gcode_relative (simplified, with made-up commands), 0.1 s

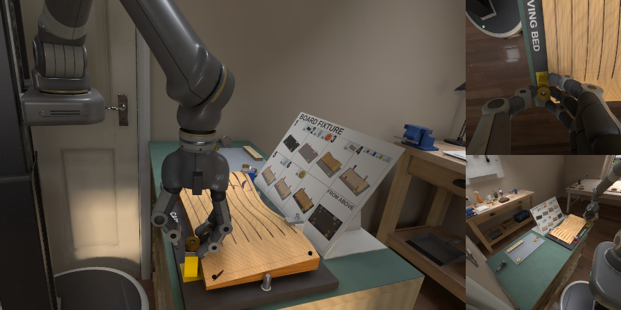R 246 -591 96, 0 1 -100, 94 -35 0, 22, tips 0 -23 176, 30 16 176, 0 22 178, -30 15 176. Base. Camera 71 -995 407, 49 81 -32, 87 -49 9

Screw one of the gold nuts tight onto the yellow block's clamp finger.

G91 G1 X0.8 Y-0.2 Z0.3 A0.1 B-0.1 C-12.3 S7.3
